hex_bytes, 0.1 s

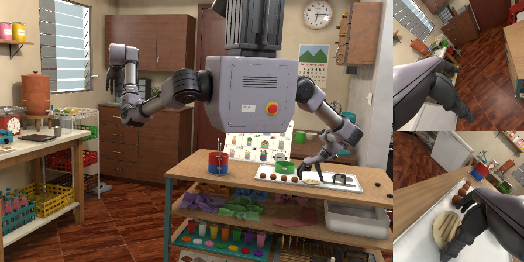R 608 549 1782, -9 100 1, -98 -9 15, 93, tips 16 -24 118, 24 84 126, 5 84 125, -11 40 66, -27 38 59. L -375 143 1733, 0 100 0, 26 0 -96, 96, tips 15 12 123, 26 -105 124, 5 -106 125, -16 -106 122, -40 -102 103. Base. Camera 1357, 1 18 98, 100 -4 0

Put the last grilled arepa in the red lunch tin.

7FD7FB82380080080007B800800800800800800800800800800800800800800800800800800800800800000800800800800800800800800800800800800800800800800800800
